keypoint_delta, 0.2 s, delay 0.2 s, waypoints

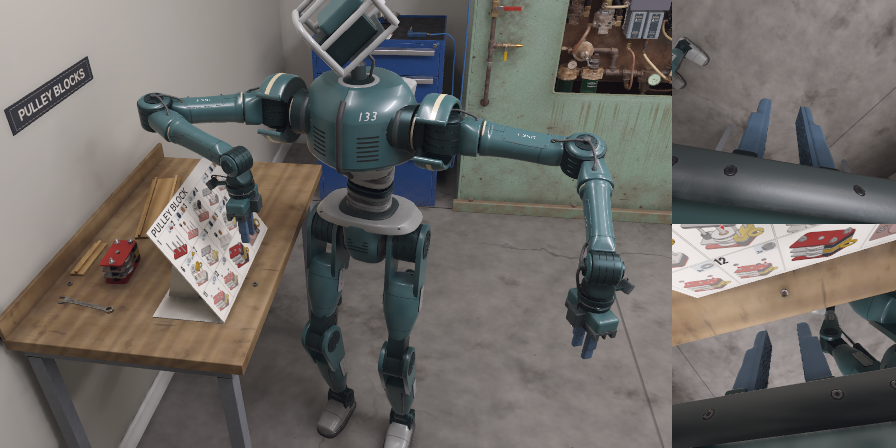R -257 871 1266, 1 100 0, 20 0 98, 27. L 484 941 911, 0 100 0, 21 0 -98, 26. Base. Camera 1042, -2 56 83, 100 4 0

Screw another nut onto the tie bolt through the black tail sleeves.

R499600502500499501504501491 L500500500500501500501501500 B500500500
